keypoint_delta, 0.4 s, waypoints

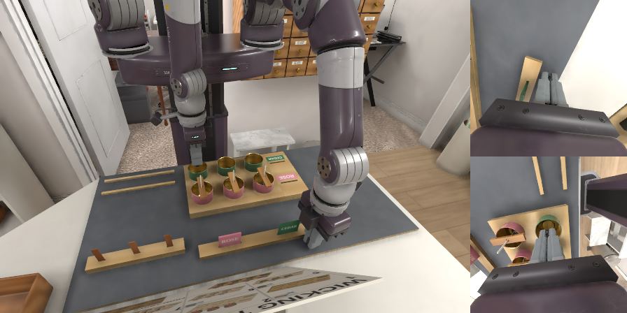R -102 426 526, 0 100 0, -24 0 97, 6. L 183 483 311, -1 100 0, 40 1 -91, 6. Base. Camera 513, 1 62 79, 100 -1 0

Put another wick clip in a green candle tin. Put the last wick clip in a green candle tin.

R500534500500501503502501495 L500500500499500504502500495 B500500500
